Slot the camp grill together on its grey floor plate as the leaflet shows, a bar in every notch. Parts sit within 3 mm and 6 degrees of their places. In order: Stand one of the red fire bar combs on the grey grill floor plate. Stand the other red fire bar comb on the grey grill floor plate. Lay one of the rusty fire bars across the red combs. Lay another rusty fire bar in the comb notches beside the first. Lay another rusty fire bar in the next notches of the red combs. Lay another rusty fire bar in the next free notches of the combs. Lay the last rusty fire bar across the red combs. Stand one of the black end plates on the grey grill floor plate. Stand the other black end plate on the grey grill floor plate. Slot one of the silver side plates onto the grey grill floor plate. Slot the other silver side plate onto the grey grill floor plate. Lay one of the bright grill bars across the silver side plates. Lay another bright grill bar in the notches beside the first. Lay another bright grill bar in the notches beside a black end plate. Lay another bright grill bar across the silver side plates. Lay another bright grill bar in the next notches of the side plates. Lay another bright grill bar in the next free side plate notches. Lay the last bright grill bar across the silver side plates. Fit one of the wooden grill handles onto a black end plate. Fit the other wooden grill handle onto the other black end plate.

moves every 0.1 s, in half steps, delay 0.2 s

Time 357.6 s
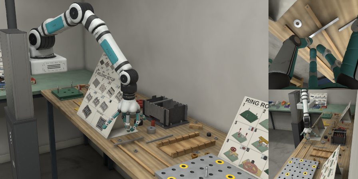C516 R494650585500600500552500415016t500484647i613463629m509513647r491512647l388463629e436516628

R498546500
R496538502
R498526500
R498520502
R498510500
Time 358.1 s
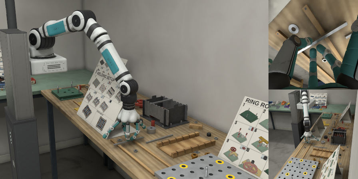C516 R495661585500600500552500415016t500484647i613463629m509513647r491512647l388463629e438524626

hold
hold
Rt500502500m499499500r501499500
Rt500506500m497496500r503496500
hold
Rt500506500m497496500r504495500
